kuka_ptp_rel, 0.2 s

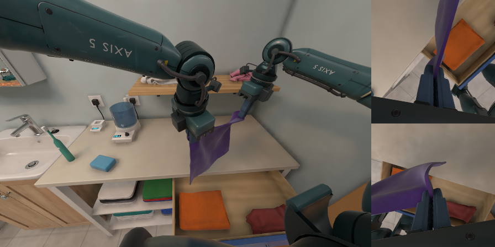R joints 119 74 -100 105 -74 96 18, 421 -361 1177, 11 13 -99, 24 -96 -10, 4. L joints 134 -6 -107 94 -57 63 12, 361 -132 1174, 22 -12 -97, -95 -24 -18, 3. Torso joints 473. Base. Head -19 36. Camera 112 -28 1417, 77 -26 -58, -32 -95 0

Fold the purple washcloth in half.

R: GRIP(1.6)
L: GRIP(0.4)
